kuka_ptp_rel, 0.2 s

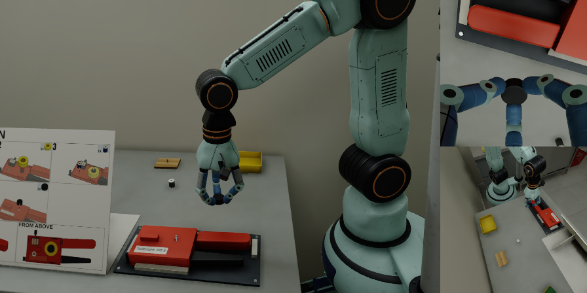R joints -18 -8 118 -4 58 33, 325 100 100, 1 0 -100, 97 -23 1, 22, tips 0 -18 146, 16 9 145, -17 10 146. Torso joints 143. Camera 237 656 508, 13 -89 -44, -99 -13 -3

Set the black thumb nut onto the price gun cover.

PTP_REL {A1 -1.62, A2 3.00, A3 -3.66, A4 -0.41, A5 0.99, A6 -5.79}
GRIP(7.0)
